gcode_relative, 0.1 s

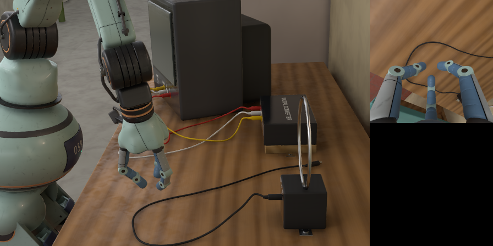R 313 -358 88, 8 19 -98, 96 24 12, 27, tips 0 -21 146, 19 11 146, -19 11 146. Base. Camera 480 -1315 569, -9 93 -35, 100 8 -6

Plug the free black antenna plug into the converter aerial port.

G91 G1 X9.5 Y-0.8 Z3.0 A-2.1 B-0.2 C3.3 S27.5
